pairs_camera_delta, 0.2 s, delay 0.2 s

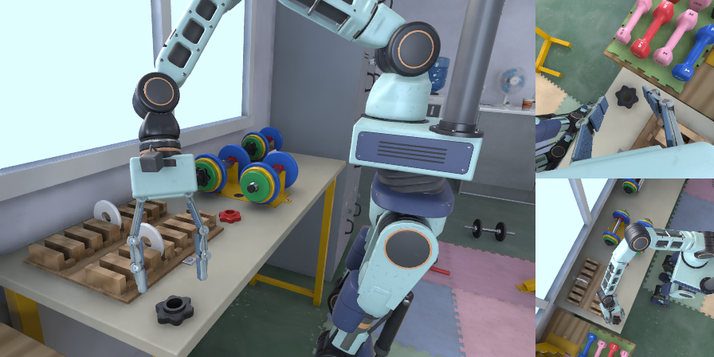R -149 148 524, 12 99 -6, -92 8 -39, 78. Base. Camera 377, 5 -95 -31

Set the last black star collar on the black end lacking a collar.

position x=-1 y=+11 z=+4 rotation rx=-0.5 ry=+0.1 rz=+0.0 | base forward=+0 left=+0 turn_left=+0.0
